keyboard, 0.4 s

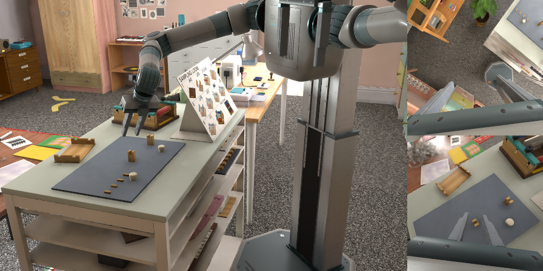R -288 572 1441, -37 88 30, 84 17 52, 41. L 228 203 989, 0 100 0, -44 0 90, 128. Base. Camera 698, -1 38 92, 100 2 0

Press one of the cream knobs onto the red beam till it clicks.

R> d14 f12 s91 i9 q6 j2
